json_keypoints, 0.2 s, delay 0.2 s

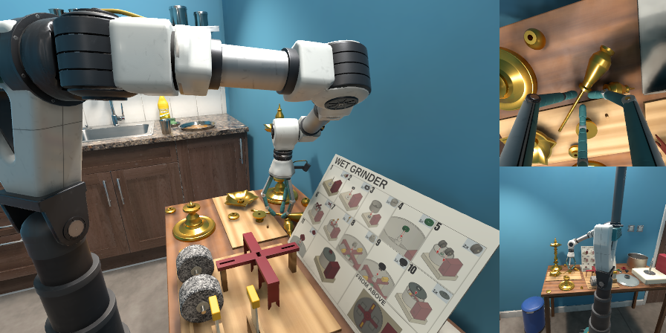R 502 -352 28, 0 6 -100, -99 12 1, 25, tips 0 -20 199, 15 10 199, -16 9 199. Base. Camera -297 -559 509, 87 34 -35, 34 -94 -5
{"arm": {"points": [501.8, -358.7, 147.3, 524.1, -354.3, 27.4, 479.4, -349.1, 27.7], "thumb": [0.0, -19.6, 199.1], "index": [15.3, 10.0, 198.6], "middle": [-16.5, 9.3, 198.9]}, "base": [0.0, 0.0, 0.000]}

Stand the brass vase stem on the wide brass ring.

{"arm": {"points": [501.6, -358.8, 139.3, 522.6, -354.3, 19.4, 481.4, -349.4, 19.5], "thumb": [0.0, -16.6, 199.1], "index": [14.1, 8.3, 199.3], "middle": [-14.5, 7.8, 198.9]}}
